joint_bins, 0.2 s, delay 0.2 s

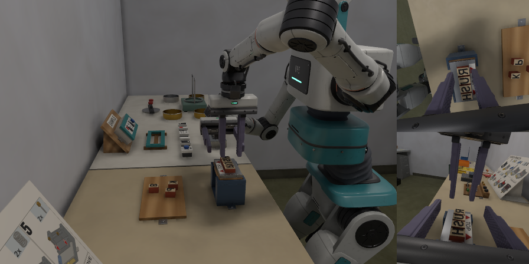R joints 18 17 -27 109 -88 70 -57, 371 79 152, -10 98 -19, 100 10 0, 90. L joints 127 36 -120 122 -67 70 170, 361 139 160, 0 -1 -100, 99 11 0, 37. Torso joints 320. Base. Camera 456 997 505, 0 -95 -31, -100 0 0

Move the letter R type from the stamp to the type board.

127 128 127 127 128 127 126 179 126 127 127 128 127 127 128 73 128 128 128 128
